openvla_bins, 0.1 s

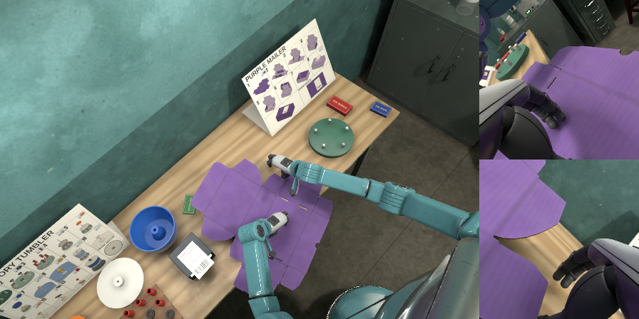R 152 42 1363, -6 29 95, -70 -69 17, 51, tips 15 14 124, 21 80 125, 4 79 125. L 144 259 1260, 12 44 89, -68 69 -25, 52, tips 10 -11 124, 21 -79 126, 4 -78 126. Base. Camera 2067, -11 -45 -89

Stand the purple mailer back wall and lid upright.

131 128 128 128 128 128 135 128 128 128 128 128 128 128 128 128 129 127 127 128 130 129 79 129 121 127 128 132 127 128 130 128 128 128 128
